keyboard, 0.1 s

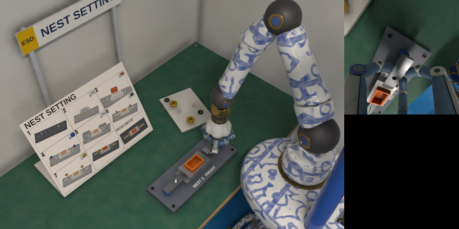R 156 1160 873, 0 100 -1, 73 -1 -69, 23, tips 0 -27 133, 11 11 131, -12 11 130. Base. Camera 1214, 0 75 66, 100 0 0

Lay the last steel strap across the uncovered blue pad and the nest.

> f2 x15
